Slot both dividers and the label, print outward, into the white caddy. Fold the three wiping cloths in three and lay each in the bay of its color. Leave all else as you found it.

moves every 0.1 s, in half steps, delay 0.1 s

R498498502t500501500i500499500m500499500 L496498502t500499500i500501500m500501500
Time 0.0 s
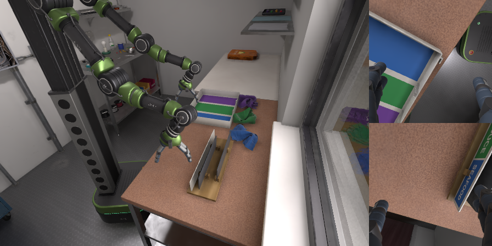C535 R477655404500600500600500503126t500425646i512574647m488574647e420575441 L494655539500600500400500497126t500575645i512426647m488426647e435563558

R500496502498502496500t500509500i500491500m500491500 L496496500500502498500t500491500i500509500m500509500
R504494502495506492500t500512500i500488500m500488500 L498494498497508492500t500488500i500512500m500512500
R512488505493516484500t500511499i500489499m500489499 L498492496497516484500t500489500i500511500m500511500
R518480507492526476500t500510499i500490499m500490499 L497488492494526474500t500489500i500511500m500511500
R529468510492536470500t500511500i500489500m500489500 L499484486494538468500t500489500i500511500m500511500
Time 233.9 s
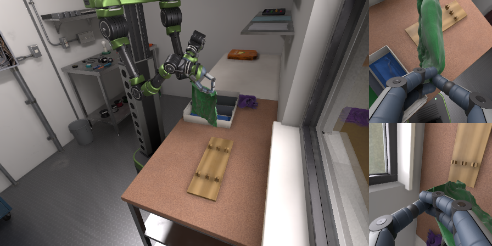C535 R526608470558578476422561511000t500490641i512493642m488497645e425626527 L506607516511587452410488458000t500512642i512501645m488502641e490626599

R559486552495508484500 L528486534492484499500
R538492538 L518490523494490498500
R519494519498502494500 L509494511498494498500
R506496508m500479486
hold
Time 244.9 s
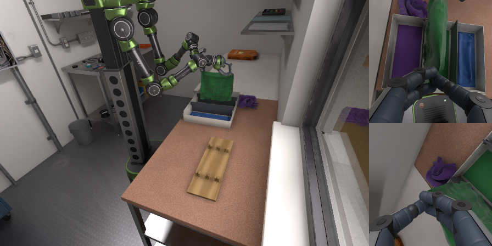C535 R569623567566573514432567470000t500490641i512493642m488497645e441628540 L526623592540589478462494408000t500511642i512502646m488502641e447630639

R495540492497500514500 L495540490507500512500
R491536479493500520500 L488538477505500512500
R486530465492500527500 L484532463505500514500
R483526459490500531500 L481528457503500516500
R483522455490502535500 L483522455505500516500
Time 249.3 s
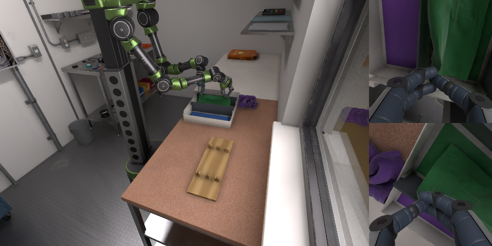C535 R569666569517596523408523468000t500490641i512493642m488497645e458621540 L523665589509597522465523409000t500511642i512502646m488503641e451629633

R493542488494498500500 L491544483494500502500
R486538477484498495500 L486538473480500507500
R482534469471498488500 L484534467469500512500
R480532465465500486500 L484532465461500515500
R480530463461500482500 L484530463455500517500
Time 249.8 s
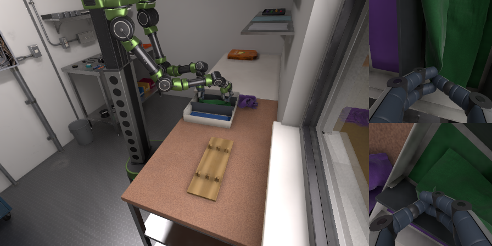C535 R568676568514597519408519466000t500490641i512493642m488497645e458621541 L522675586506598518464519409000t500511642i512502646m488503641e450629634

R479530461459500483500 L483530461453500517500
R479528461459500483500 L483530461453500517500
R479526461461500482500 L484530463455500517500
R482524467467500484500 L486526469461500515500
R486518475473500488500 L488520477471500512500
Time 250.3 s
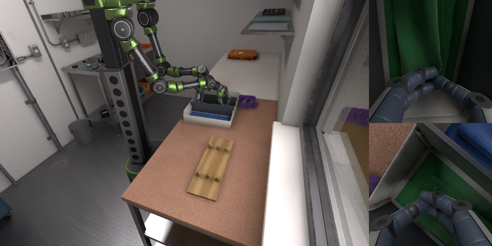C535 R564683559526596490411520460000t500491641i512493642m488497645e449625541 L518682577494599484464483408000t500511642i512502646m488502641e449630636

R491510485484500493500 L493510484482500507500
hold
L498500498
hold
hold
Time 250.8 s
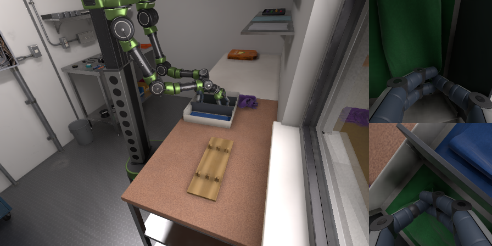C535 R563685556531593478412519457000t500491641i512493642m488497645e446626542 L517685573488595471465469412000t500511642i512502646m488502641e450630637

R498498500500500504500t500519489i500488492m500482488 Lt500480489i500520487m500510495
R500498500499502508500t500509497i500502499m500497496 Lt500490496i500505494m500498500
R500498500499504510500t500495502i500519503m500514500 L498500502500498498500t500503503i500487500m500485505
R502498500497504512500t500490504i500519503m500518501 Lt500509504i500482501m500480506
Rt500487505i500519503m500520502 Lt500511504i500480502m500481505
Rm500512501 Lt500507502i500489501m500490502
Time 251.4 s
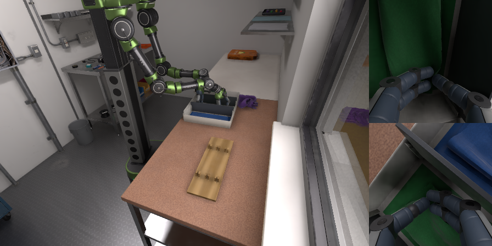C535 R563685556526594477410514459002t500488643i512506645m488508645e449625542 L517685573489595471466469411004t500513644i512492645m488491645e449630637

Rt500497501m500505501 Lt500502500m500497500
hold
Rm500499500
R498496500t500501500 L498496500
R498488500502500502500 L498486502502500498500i500501500
R498474502504500504500 L500472502506500498500
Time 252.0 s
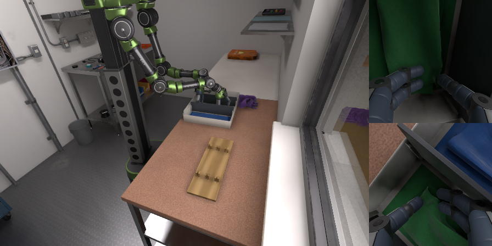C535 R563685555523594476410512459021t500480646i512518646m488518647e450624543 L517685574489595471466469411021t500519645i512481646m488482647e449630637

R500450502508498507500 L500444504512500495500
R504426504513496511500t500497500i500503500m500503500 L504418502516500495500t500503500i500497500m500497500
R510402497515492515500 L514396497520498493500
R515390487515486517500 L527386490520496493500
R524390468511474517500 L547388479518492493500
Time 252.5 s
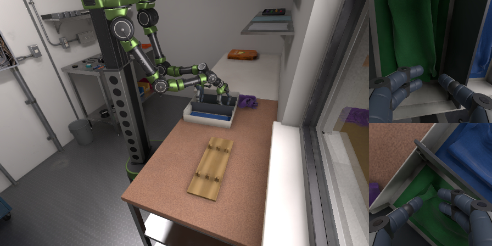C535 R564674556518597483410509458024t500479646i512520646m488520647e453623542 L518673574492597479465478409024t500521645i512480646m488480647e449630636

R533394454507462516500 L564394468516488495500
R542400437505452514500 L579402457514484497500
R548404429503446512500 L587406450512482497500
R551408423501442510500 L591408448510480497500
R551408421501440510500 L589408448508482497500
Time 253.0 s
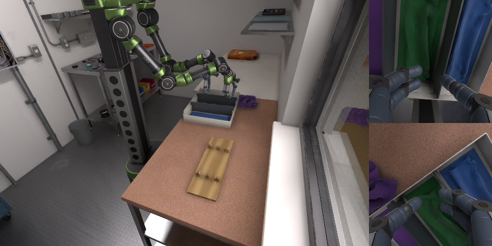C535 R571652546510599492424503435026t500478646i512521646m488521647e467615536 L532650568497599490473490404026t500522645i512479646m488479647e465624627

R551406421499440508500 L589408448508482497500
R549408423499442508500 L587408450508482497500
R546416431499448508500 L581414453508482497500
R538428439499456508500 L572424459508484497500
R527444456498466506500 L554444470506488498500
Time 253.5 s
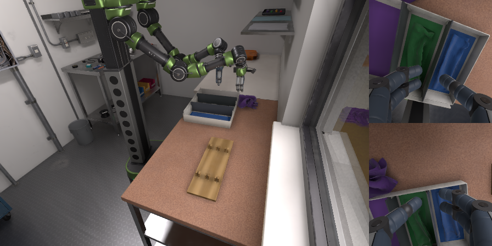C535 R583633529506600495459498409026t500478646i512521646m488521647e488596526 L552631556499600497487497401026t500522645i512479646m488479647e485610614

R516462473498476502500 L535460482
R507478488 L518478493502496498500
hold
R498496500
hold
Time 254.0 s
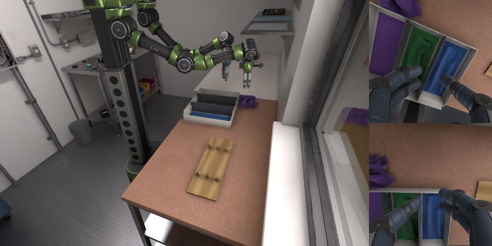C535 R587625523505600495475497403026t500478646i512521646m488521647e495584522 L560623552500600500492500400026t500522645i512479646m488479647e492601609

hold
R498502502 L498502502
R496510502e506502500 L496512502e504508500
R496524502e506516500 L496524502e504522500
R496538502e506532500 L496540502e504538500
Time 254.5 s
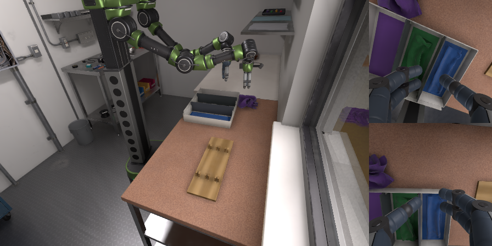C535 R587626523505600495475497403026t500478646i512521646m488521647e495585522 L560624552500600500493500400026t500522645i512479646m488479647e492602609

R498552502e506540500 L498552500e502546500
R498558502e504544500 L498560500e502550500
R498556502e504544500 L498556502e502548500
R496548502e504542500 L498548502e504546500
R496544502e506540500 L498544502e504544500
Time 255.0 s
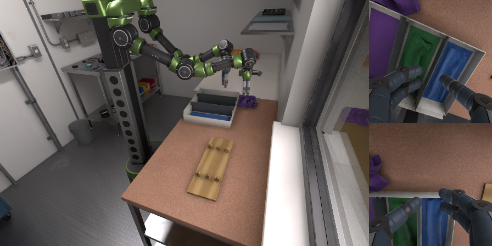C535 R587638523505600495475497403026t500478646i512521646m488521647e495594522 L560636552500600500492500400026t500522645i512479646m488479647e491612609

R496542502e506540500 L498542502e506544500
R496546502e506540500 L498546502e504546500
R496548502e506540500 L498548502e504546500
R496546502e506540500 L498546502e504544500
R496544502e506540500 L498546500e504544500
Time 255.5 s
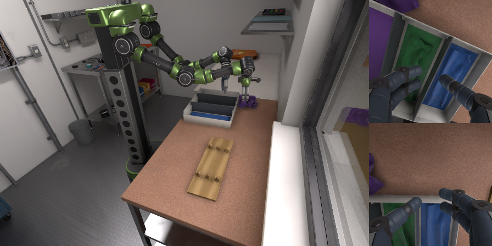C535 R587647523505600495475497403026t500478646i512521646m488521647e495605522 L560645552500600500493500400026t500522645i512479646m488479647e492622609

R498542500e506538500 L498544500e504544498
R498544500e506540500 L498544500e504544498
R498546500e506540500 L498544502e504546500
R496546502e504542500 L498546502e504546500
R496542502e506540500 L498542502e504544500
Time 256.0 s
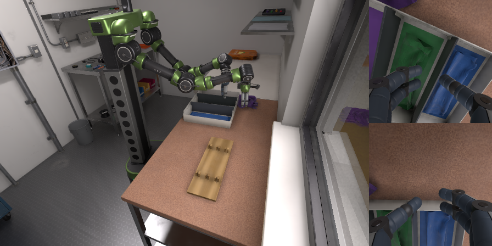C535 R587658523505600495475497403026t500478646i512521646m488521647e495615522 L560656552500600500493500400026t500522645i512479646m488479647e492632609

R496530502e506534500 L498532502e506538498
Re506520500 Le504524498
hold
hold
hold
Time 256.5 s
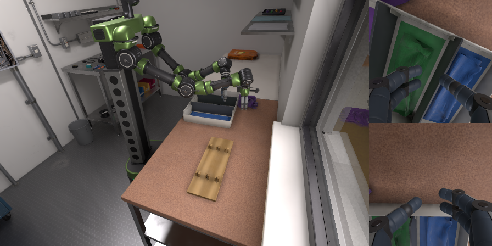C535 R587663523505600495475497403026t500478646i512521646m488521647e495623522 L560662552500600500493500400026t500522645i512479646m488479647e492640609

hold
hold
B501501500
B505507501
B512518501
B520531502
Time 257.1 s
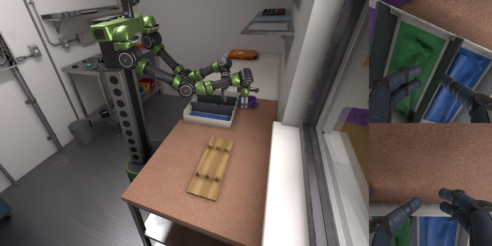C535 R587663523505600495475497403026t500478646i512521646m488521647e496623523 L561662552500600500493500400026t500522645i512479646m488479647e493640610

R505502510498500502500 B527541503
B532548505
B534551505
B533549504
B529543503
